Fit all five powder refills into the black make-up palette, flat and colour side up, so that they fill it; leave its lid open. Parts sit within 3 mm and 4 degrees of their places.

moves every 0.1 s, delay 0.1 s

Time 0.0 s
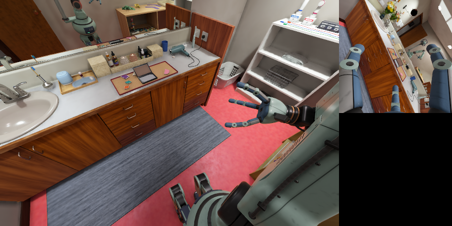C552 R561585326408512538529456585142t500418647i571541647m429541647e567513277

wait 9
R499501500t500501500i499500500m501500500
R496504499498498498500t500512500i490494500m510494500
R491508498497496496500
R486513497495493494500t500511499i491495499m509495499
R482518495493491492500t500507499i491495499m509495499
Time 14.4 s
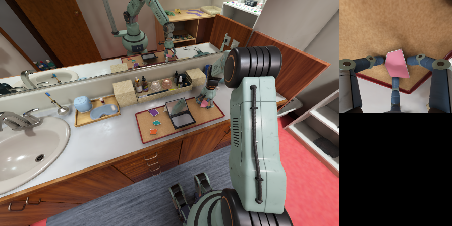C552 R561657393500600501466500594053t500465636i529517635m471517636e553545321

hold
Rt500501502i499500500m501499500
Rt500500504i497499499m503498499
hold
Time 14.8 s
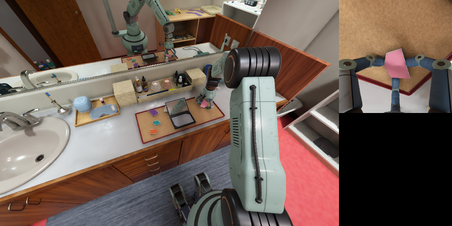C552 R561658393500600501466500594049t500466635i528516633m472516633e553546321

Rt500502500i496497498m504498498
hold
R500500501
R500497501
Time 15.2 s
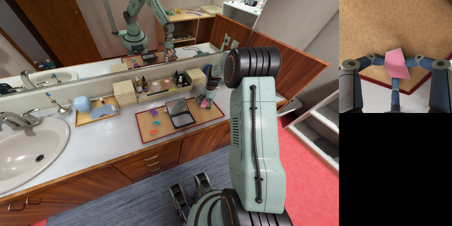C552 R561657392500600500466500594048t500466636i527515633m473515633e553546321

R500494501
R500492500t500503499m502499499
R500492500
R500493500i497498499
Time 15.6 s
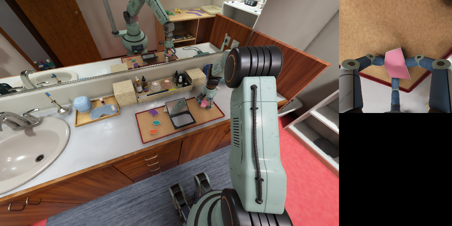C552 R561655393500600501466499594048t500466636i527515633m473515633e553544320

R500496500
hold
hold
R497495498500495500500
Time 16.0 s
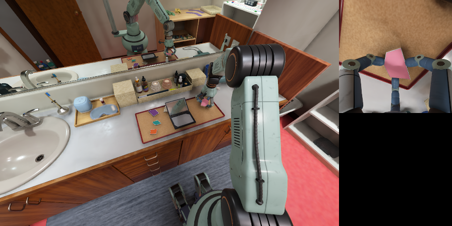C552 R561653393500600501466499594048t500466636i527515633m473515633e553544320

R494490495502488500500
R489489491505480500500
R485491487507474499500
R482493485510469498500
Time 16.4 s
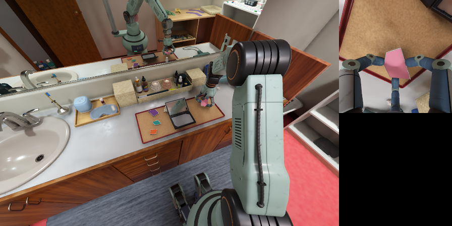C552 R558650390500600506445495584048t500466636i527515633m473515633e551537314

R480494484512466497500
R479496483512464495500
R479497483511464493500
R478498482508463492500
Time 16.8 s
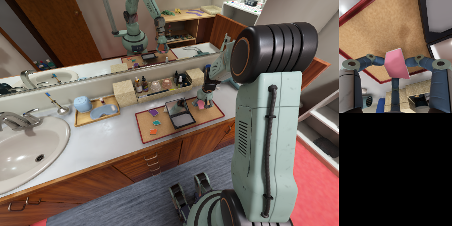C552 R550648384499598521414488549048t500466636i527515633m473515633e548529306

R477499482505461490500
R477499483500461490500
R477500483496461490500
R478501485492462491500
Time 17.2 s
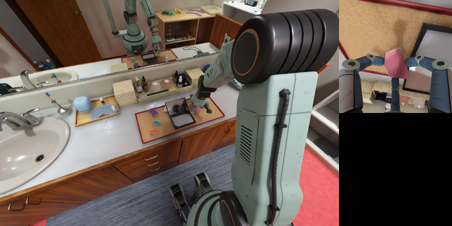C552 R539647375497596527401501486048t500466636i527515633m473515633e543524299

R479503485489463491500
R480504486487464493500
R480504486487465495500
R482505488489469497500
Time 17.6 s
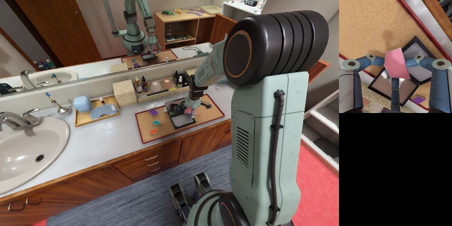C552 R531648369499599513420507440048t500466636i527515633m473515633e541525300

R486507490492475498500
R490508492495481499500
R494508495498488500500
R497505498499495501500
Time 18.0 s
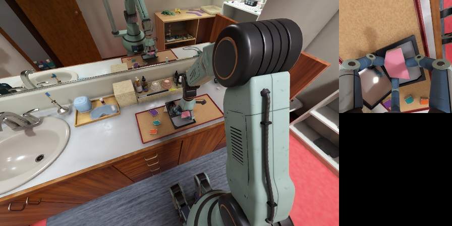C552 R525652363501600500452500412048t500466636i527515633m473515633e537528303

hold
R500500500500500500500
hold
hold
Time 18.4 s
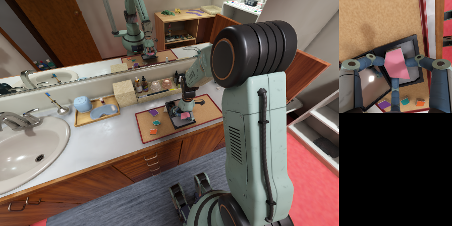C552 R524653363500600499454499411048t500466636i527515633m473515633e537529304

hold
hold
R500501500502500500500
R500502500504501499500
R500504501504501499500
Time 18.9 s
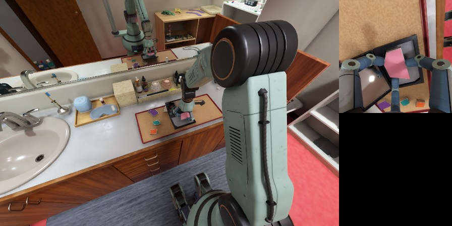C552 R524653363500600502454501411048t500466636i527515633m473515633e537529303

R500506500503500500500
R500507500503500500500
R500506500503500499500
R500504499
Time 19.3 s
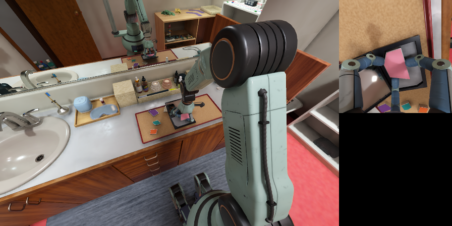C552 R524656364501600507454506412047t500467635i527515633m473515633e537528303

hold
hold
Rt500502498i497499499
R500501500t500501500i499499500m501500500
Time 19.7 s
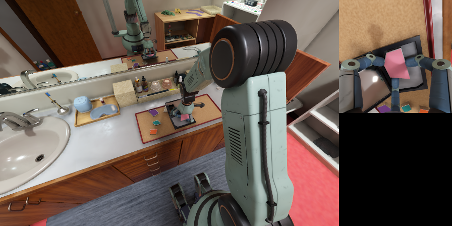C552 R524656363502600508454508412047t500467635i527515633m473515633e536528303

R500499500t500499501i501500500m499501500
R500497500t500498503i503501502m498501502
R500493501497500501500i502501502m498501502
R500490501494500501500
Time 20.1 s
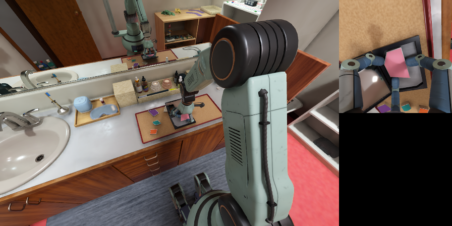C552 R524655363501600507454507412051t500465636i529516634m472516634e537528303

R500492501494500501500t500501499i501501502m498501502
R500495500497500501500t500500499
R500497500
hold
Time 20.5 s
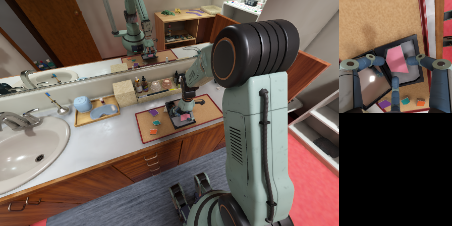C552 R524652363500600500454500411054t500465636i531517636m469517636e537528303

hold
R500500500
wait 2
R494493501501500500500t500498503i502501503m498501503
R487487502503499501500
R476486502509499504500t500499502i501501502m499501502
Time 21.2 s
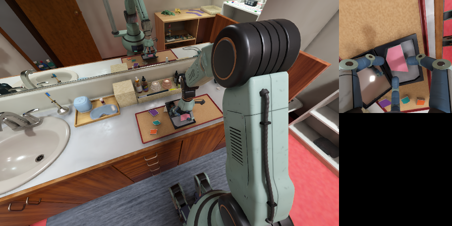C552 R523651364500600501454501411055t500464637i531517637m469518637e537528302

R464488504516499507500
R453491506518498507500
R446494507514497506500
R441496509502497501500t500499500
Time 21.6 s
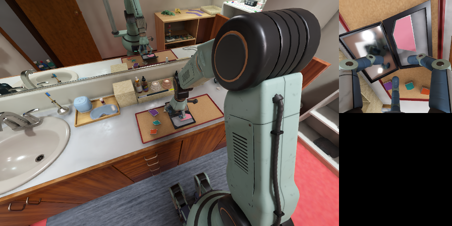C552 R508645366492598521455515412058t500463639i532518639m468519639e534523295

R443499511489498495500
R451502511483498493500
R460504508483498493500
R473505505489499496500
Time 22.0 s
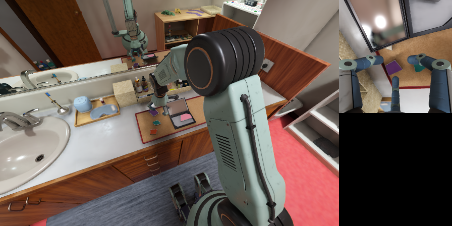C552 R484644369496599511459508409059t500463639i532519639m468519639e523532302

R483505503495499498500
R492503501
hold
R500500500500500501500
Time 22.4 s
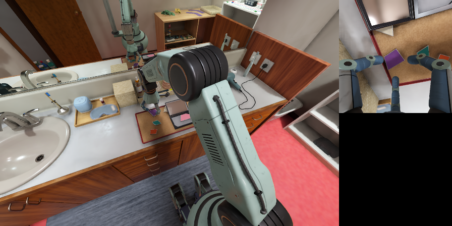C552 R475646370501600500461500408059t500463639i532519639m468519639e517541308

R501500500
hold
hold
hold
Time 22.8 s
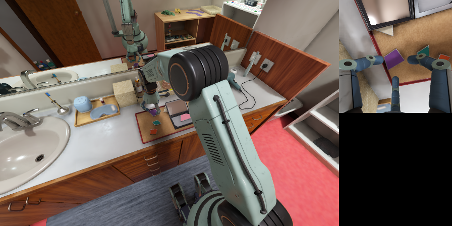C552 R475646370500600500461500408059t500463639i532519639m468519639e517541308

R500509501
R501517502
R501518502
R500515500
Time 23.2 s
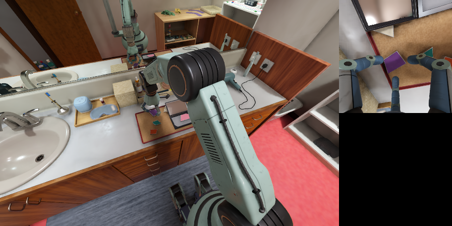C552 R476651371500600500461500408059t500463639i532519639m468519639e516542309

R500512500
R500510500
hold
hold
